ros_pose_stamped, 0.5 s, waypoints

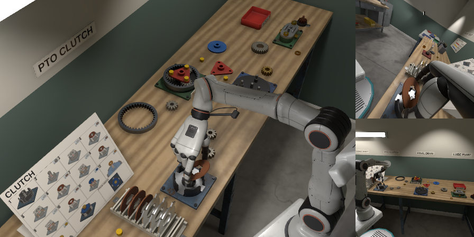R 444 217 133, -10 -2 -99, -33 94 2, 67, tips 22 7 176, 21 128 178, 9 63 94, -14 59 84, -31 57 76. Base. Camera -159 778 1275, 53 -42 -73, -62 -78 0
pose: {position: {x: 0.4441, y: 0.2175, z: 0.1326}, orientation: {x: 0.168, y: -0.984, z: 0.001, w: 0.052}}
gripper: {position: 0.0673}
thumb: {thumb_x: 0.0215, thumb_y: 0.0068, thumb_z: 0.1765}
index: {index_x: 0.0212, index_y: 0.1277, index_z: 0.1784}
middle: {middle_x: 0.0090, middle_y: 0.0630, middle_z: 0.0937}
ring: {ring_x: -0.0143, ring_y: 0.0589, ring_z: 0.0844}
little: {little_x: -0.0306, little_y: 0.0575, little_z: 0.0759}
base: {forward: 0.0000, left: 0.0000, turn_left: 0.000}

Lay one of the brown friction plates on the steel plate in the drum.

pose: {position: {x: 0.4360, y: 0.2137, z: 0.1126}, orientation: {x: 0.173, y: -0.984, z: -0.002, w: 0.047}}
gripper: {position: 0.0521}
thumb: {thumb_x: 0.0205, thumb_y: 0.0128, thumb_z: 0.1765}
index: {index_x: 0.0216, index_y: 0.1223, index_z: 0.1781}
middle: {middle_x: 0.0090, middle_y: 0.0631, middle_z: 0.0936}
ring: {ring_x: -0.0146, ring_y: 0.0593, ring_z: 0.0840}
little: {little_x: -0.0299, little_y: 0.0574, little_z: 0.0758}
base: {forward: 0.0004, left: 0.0004, turn_left: 0.000}
